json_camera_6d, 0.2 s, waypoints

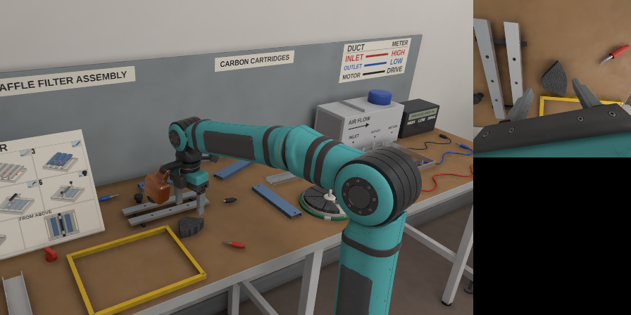R -137 139 1226, -3 90 44, 77 30 -57, 76. Base. Camera 743, 4 -90 -44
{"arm": {"position": [-0.137, 0.139, 1.226], "rotation": [0.642, -0.319, 0.697, 0.766, 0.303, -0.566], "gripper": 0.076}, "base": [0.000, 0.000, 0.000]}

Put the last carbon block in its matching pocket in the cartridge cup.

{"arm": {"position": [-0.141, 0.153, 1.232], "rotation": [0.642, -0.312, 0.700, 0.766, 0.307, -0.565], "gripper": 0.076}, "base": [0.000, 0.000, 0.000]}
